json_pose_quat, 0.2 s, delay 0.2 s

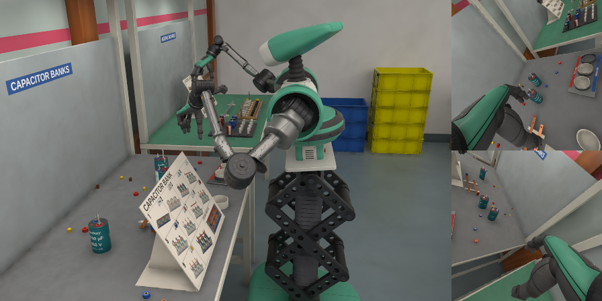R 522 -497 374, 2 0 -100, 77 64 1, 79, tips 15 -1 125, 24 94 125, 6 93 125, -10 40 66, -21 39 60. L 419 156 307, 0 -1 -100, -73 69 -1, 79, tips 15 0 125, 23 -94 125, 6 -94 126, -10 -40 66, -22 -39 59. Base. Camera 39 1565 784, 17 -92 -36, -99 -17 -3
{"right": {"position": [0.522, -0.497, 0.374], "rotation": [0.007, 0.422, 0.906, 0.005], "gripper": 0.079, "thumb": [0.015, -0.001, 0.125], "index": [0.024, 0.094, 0.125], "middle": [0.006, 0.093, 0.125], "ring": [-0.010, 0.040, 0.066], "little": [-0.021, 0.039, 0.060]}, "left": {"position": [0.419, 0.156, 0.307], "rotation": [0.001, -0.396, 0.918, -0.004], "gripper": 0.079, "thumb": [0.015, 0.000, 0.125], "index": [0.023, -0.094, 0.125], "middle": [0.006, -0.094, 0.126], "ring": [-0.010, -0.040, 0.066], "little": [-0.022, -0.039, 0.059]}, "base": [0.000, 0.000, 0.000]}

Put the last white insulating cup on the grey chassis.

{"right": {"middle": [0.006, 0.094, 0.125], "ring": [-0.010, 0.040, 0.065], "little": [-0.021, 0.039, 0.059]}, "left": {"position": [0.441, 0.249, 0.345], "rotation": [0.000, -0.417, 0.909, -0.003], "thumb": [0.015, 0.001, 0.125], "little": [-0.022, -0.039, 0.060]}}
